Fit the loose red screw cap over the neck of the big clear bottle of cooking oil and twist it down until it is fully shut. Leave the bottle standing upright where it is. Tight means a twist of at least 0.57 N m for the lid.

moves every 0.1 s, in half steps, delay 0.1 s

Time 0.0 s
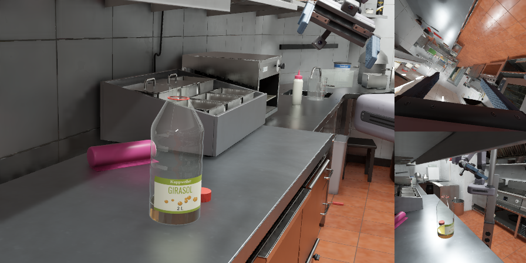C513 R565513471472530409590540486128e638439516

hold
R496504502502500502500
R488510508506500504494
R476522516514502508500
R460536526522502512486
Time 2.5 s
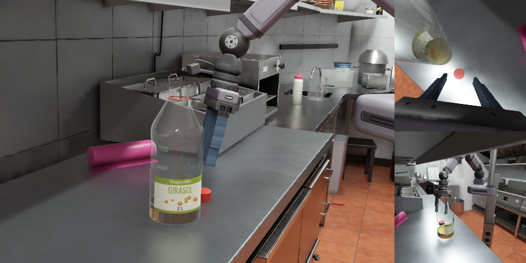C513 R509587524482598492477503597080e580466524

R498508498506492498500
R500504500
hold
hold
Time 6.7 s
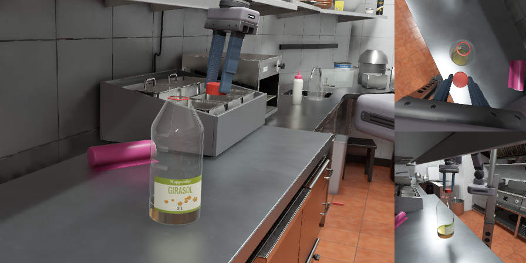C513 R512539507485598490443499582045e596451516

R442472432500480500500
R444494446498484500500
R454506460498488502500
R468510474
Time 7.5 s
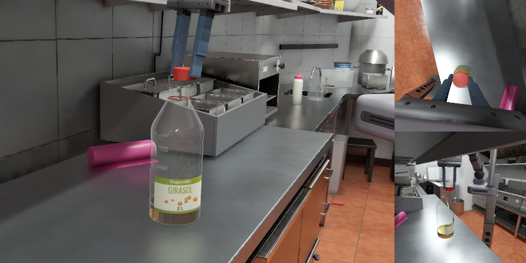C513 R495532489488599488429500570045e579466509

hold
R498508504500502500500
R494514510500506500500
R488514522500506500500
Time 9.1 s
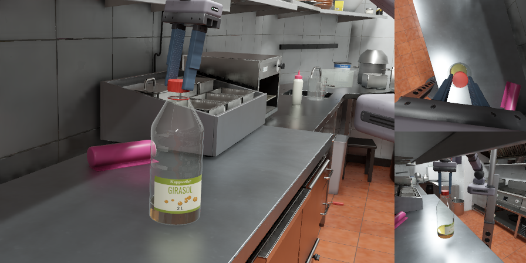C513 R493539495487598488432500573045e578468511

hold
R500506500500460500500
R500512500500420500500
R500516500500412500500
R500512500500422500500
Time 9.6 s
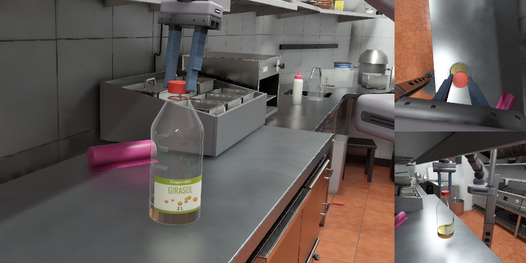C513 R493540495491598485414500551045e575471512

R500508500502454500500
R500510500502484500500
hold
hold
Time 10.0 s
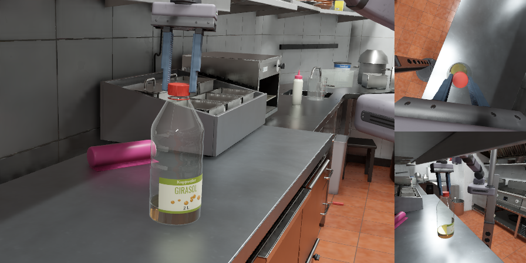C513 R493541495497598482401500516045e570479513

R498516500502512498500
R496522500502526496500
R498528500502548496500
R498532500502568496500
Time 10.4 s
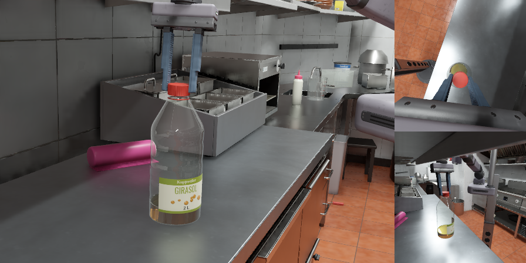C513 R493541495496598483403500524045e571478513

R498532500502590496500
R498532502502604494500
R498532502502610494500
R498532502500610496500
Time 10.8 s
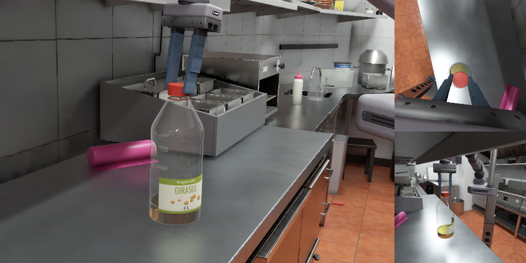C513 R493541495487598489435500576045e577469511

R500532500500608496500
R500532500500608494500
R498532500500610496500
R498532500500612496500
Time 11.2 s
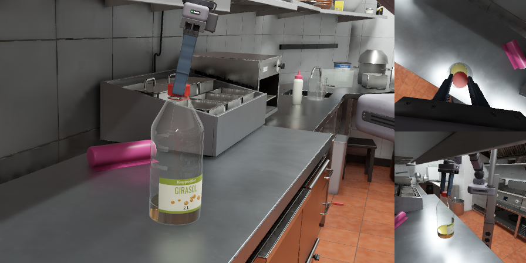C513 R493541495483598502510499600045e579467507

R498532500498606496500
R498532500498598496500
R498528500498574498500
R498522500498548498500
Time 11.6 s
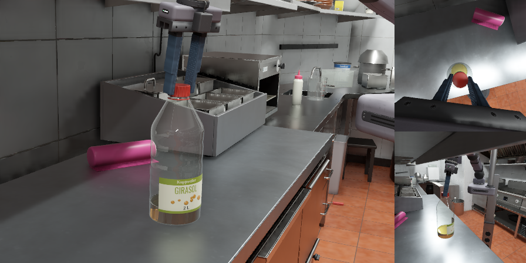C513 R493541495489598514577499564045e573476503

R498514500498526500500
R500504500498510502513
R500500500
hold
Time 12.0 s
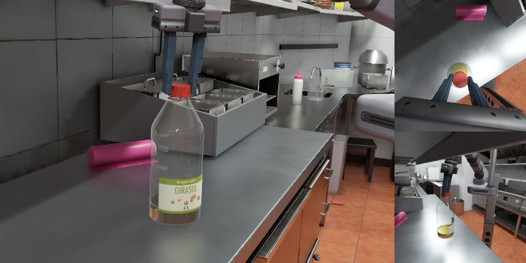C513 R493541495492598516589499546046e572480502

hold
hold
R498500500500492500500
R498500500500480500500
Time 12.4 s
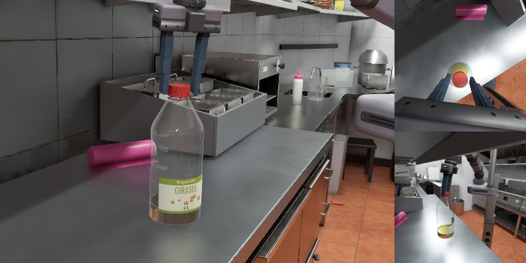C513 R493541495492598516589500545058e572479502

R498500500500458500500
R500500500500438500500
R500500500500428500500
R500500500500422500500
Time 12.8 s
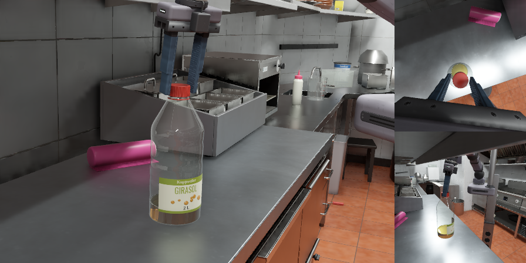C513 R492541495488598513572500570058e575473503

R498500500500422500500
R498500498500426500500
R500500498500442500500
R500500500500462500460
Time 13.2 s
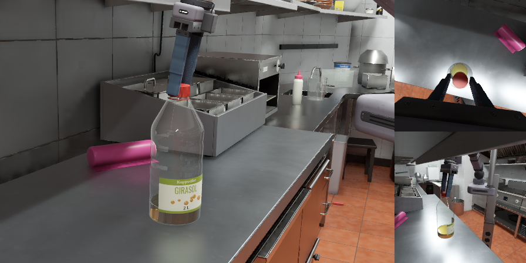C513 R492541495483599504522500598058e579467507

R500500500500480500460
R500500500500494500460
R500500500500500500490
R500500500500502500490
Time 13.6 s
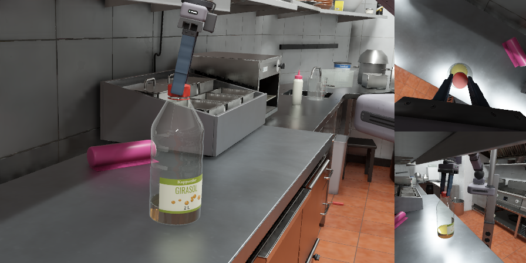C513 R492541495483599500504500600044e580466508

R500510500500508500490
R500520500500516498500
R502526500502534496500
R502532500502554496500
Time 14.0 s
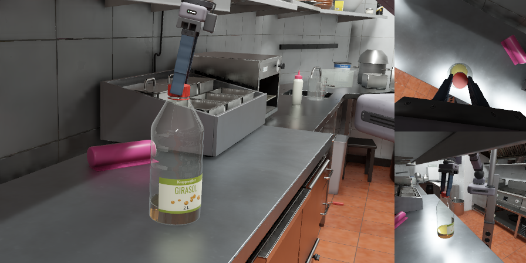C513 R492541495483598501510500600044e579467507

R502532500500574496500
R500532500500586496500
R500532500500588496500
R500532498500582496500
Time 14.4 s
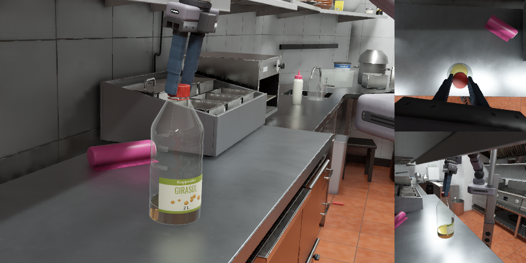C513 R492541495486598510557500582044e576471504

R500528498500562496500
R500522498500540498500
R500514498498520498500
R500504498498508500514
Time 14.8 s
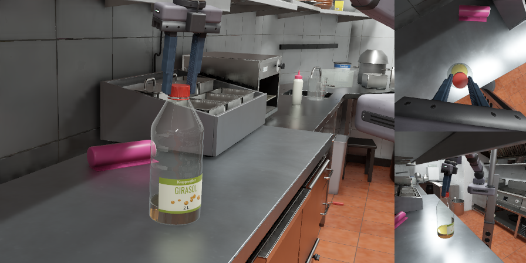C513 R492541495491598516588500548044e572479502

R500502498
hold
R500498500
hold
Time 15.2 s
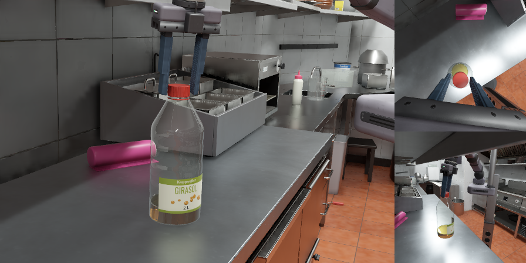C513 R492542495492598516589500545058e572479502

R500500500500490500500
R500500500500474500500
R500500500500450500500
R500498500500428500500
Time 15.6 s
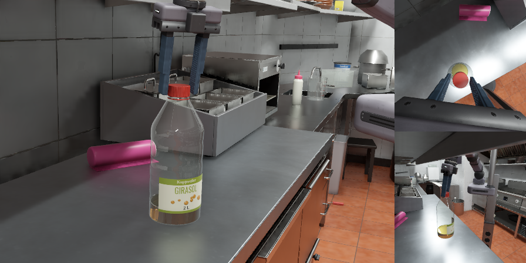C513 R492542495491598515585500553058e573477503

R500492500500416500500
R498486500502410500500
R500480498502406500500
R500476498500406500500
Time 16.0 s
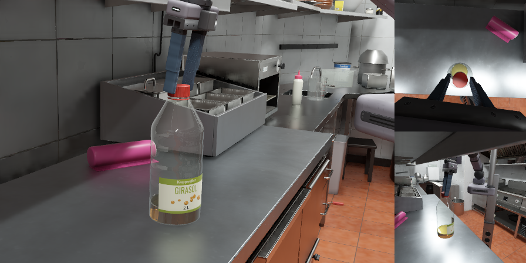C513 R492540495484598507540500592058e578468506

R500480500500406500500
R500488500500406500474
R494494494502408500500
R488500486502412500500
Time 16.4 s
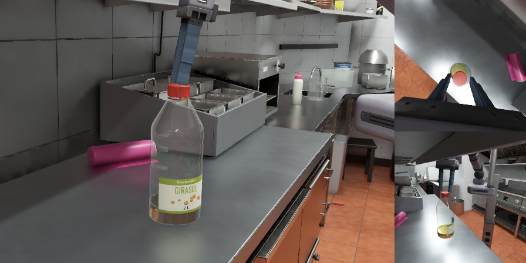C513 R492536495484598495470500595050e580466510

R490504488500432500500
R496504494500456500500
R502502498500476500500
R502506500
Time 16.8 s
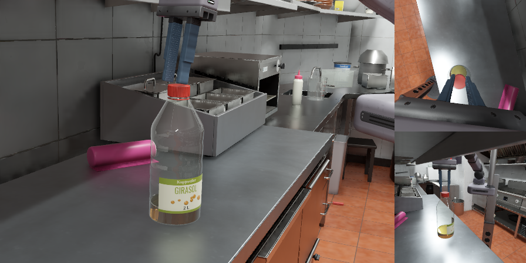C513 R490536493488599487427500569032e574472510

R500514500500502500500
R498520500500506498500
R498524500500512498500
R496532502502522496500
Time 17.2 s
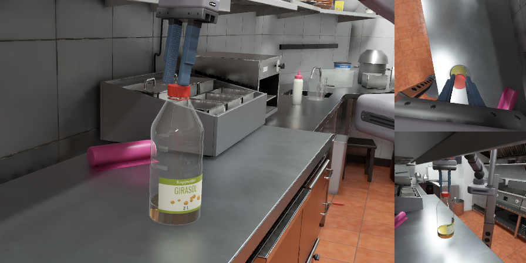C513 R491537493489598487426500567032e574473511

R496540504502552494500
R494546508502588494500
R494550510502606494500
R496554510502610492500
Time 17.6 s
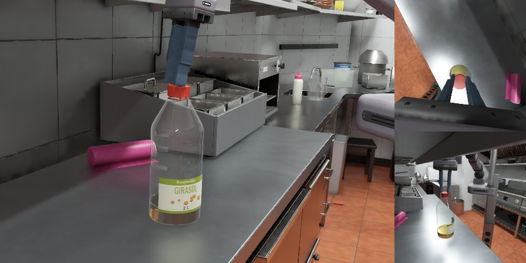C513 R490537493485599493456500590032e576471509

R498556510502606492500
R500556510502602494500
R500556508502586494500
R500556506502560494500
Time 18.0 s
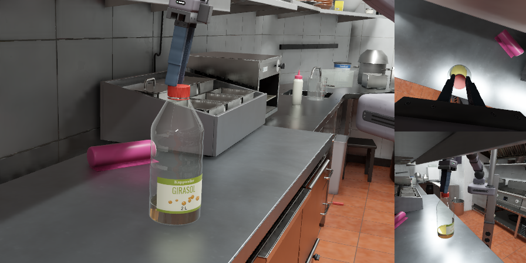C513 R490537496484599506531499595032e575473506

R498556504502538494500
R492506500500500500500
hold
R492506500500496500500
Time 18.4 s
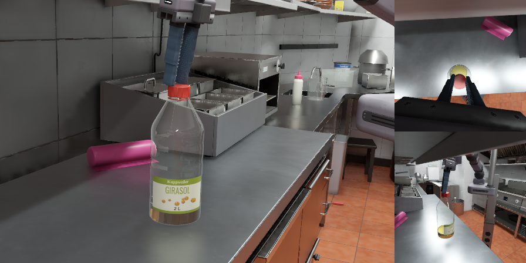C513 R490537496487599509553499585032e573476505

hold
hold
hold
R498498500
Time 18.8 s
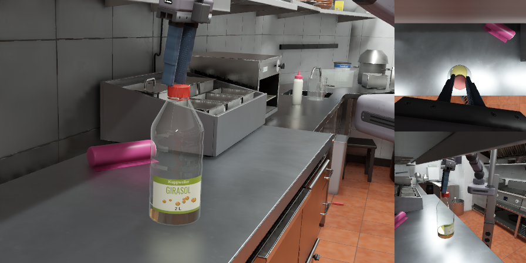C513 R490537496487599509551499586032e573476505

R498492500
R498490500
hold
hold
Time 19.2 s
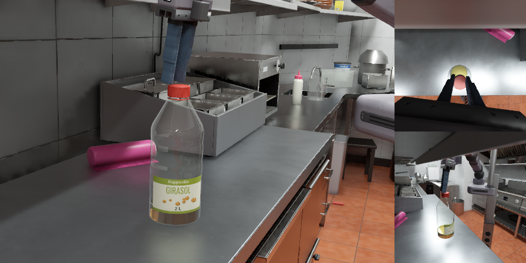C513 R489536496487599509551499586032e573476505

hold
R502502500500484502500
R504504498500464504500
R504500496500438502500
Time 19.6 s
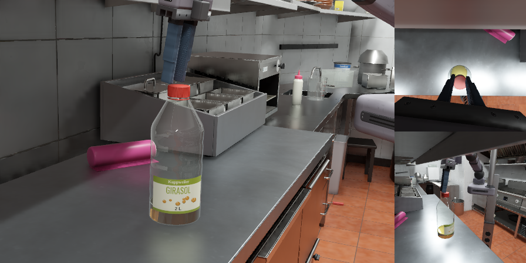C513 R489536496486599508547499588032e574474505

R500500492500414500500
R498502490500400500500
R500500488500396500500
R504500490500396502500
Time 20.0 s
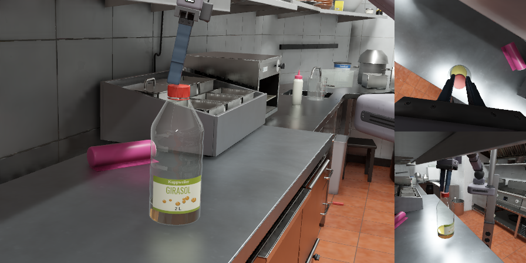C513 R490536494483599498490500599032e577469508

R504500492500404502500
R504500494502428500500
R502502496502454500500
R502506498500476500500
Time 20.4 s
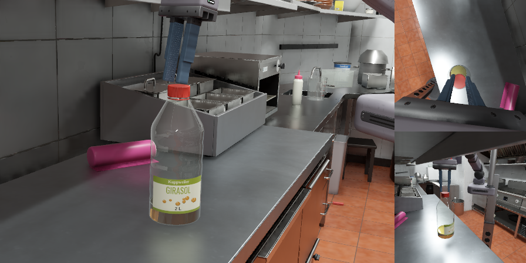C513 R491536493488598488429500571032e575472510

R502508500
R500514500
R498518500500502498500
R498526500502508496500
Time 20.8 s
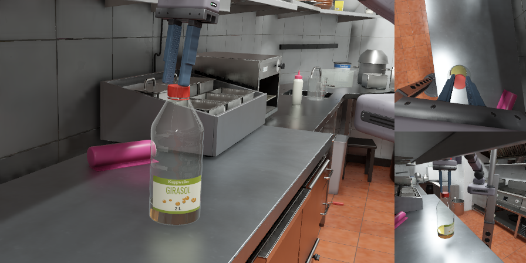C513 R491537492489598486422500563032e574472511

R498534500502514494500
R498540502500522494500
R496546502500530494500
R496550502502534494500
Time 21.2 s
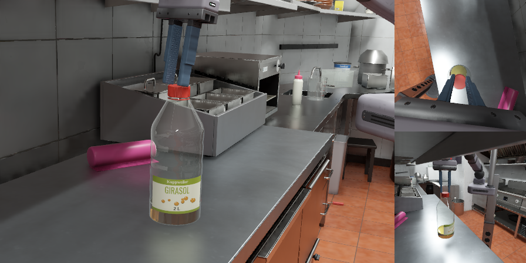C513 R491537492488598487428500569032e574473510

R496554502502534494500
R496554502502534494500
R496554504502534494500
R496554504500536494500
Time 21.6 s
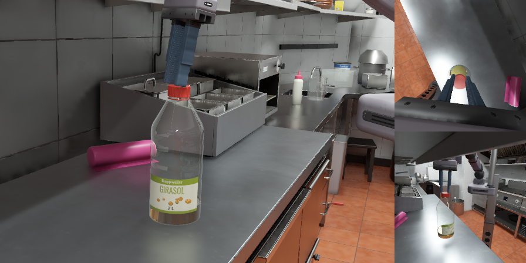C513 R490537493486599491445500584032e575472509

R496554504500536494500
R496554504502534494500
R498554504502534492500
R498554504500534492500
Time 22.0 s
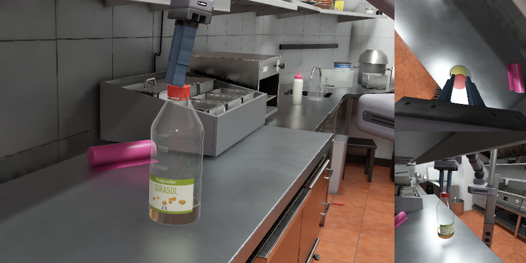C513 R490537494484598494467500594032e576471509

R498554504500534494500
R500554504502534492500
R500554504502534492500
R502554504500534492500
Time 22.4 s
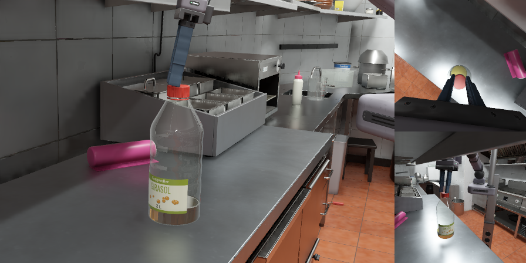C513 R490537494482598498490500599032e576470508

R502554506500534492500
R502556506500534490500
R502556504500534490500
R504556504500534490500
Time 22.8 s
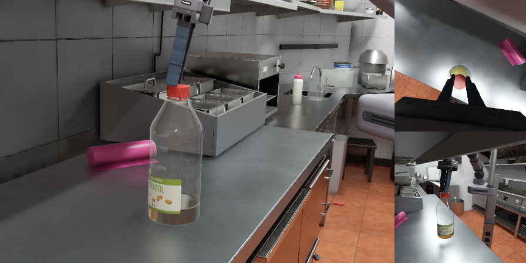C513 R489537495481598503513500599032e577470507

R504556502500534490500
R502554502500534490500
R500554502500534492500
R498554502500536494500
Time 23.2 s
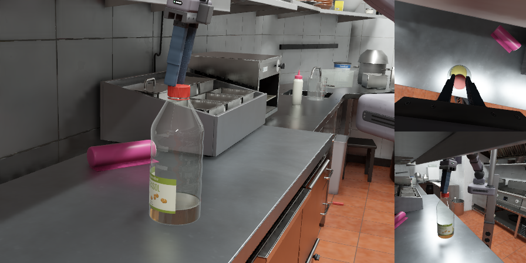C513 R490537496484599507535499594032e575473506

R498554502502536494500
R498554504502536494500
R498554504502536494500
R498554504502536494500
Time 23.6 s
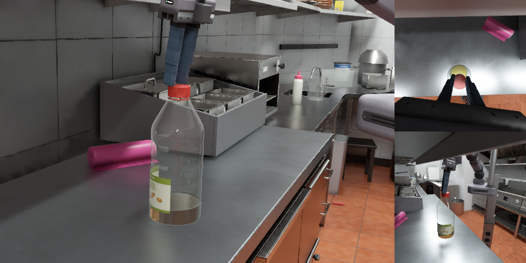C513 R490537496486599510555499583032e573476504

R498554504502536494500
R498554502502536494500
R498554502502534494500
R490504498500490500500
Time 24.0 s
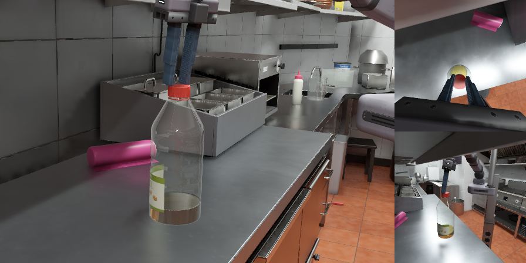C513 R491537497489599513574499568032e571481503

hold
hold
hold
hold
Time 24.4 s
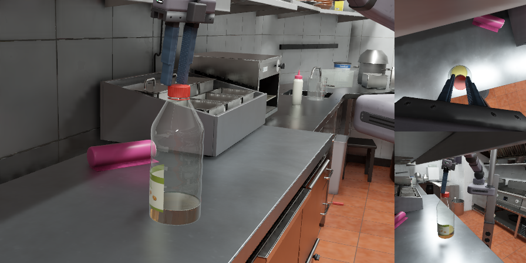C513 R490537496489599512570499571032e571479504

hold
hold
R500498502
R500492502
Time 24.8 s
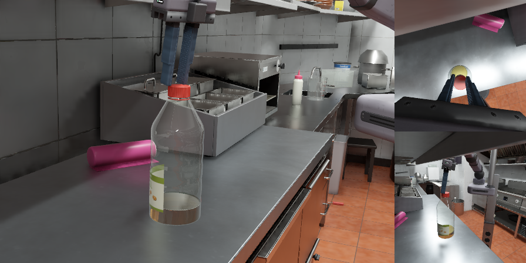C513 R490537496489599512570499571032e571479504

R498492500
hold
hold
R500500500
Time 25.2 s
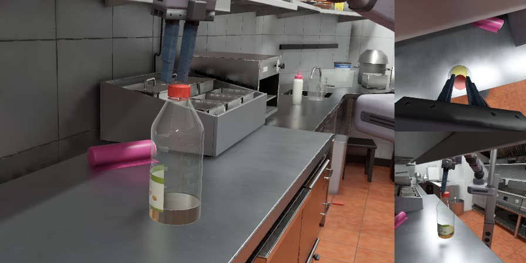C513 R490536496489599512571499571032e571480504

R500500500500498500500
R502500498500486502500
R504500498500468502500
R504500496500442502500
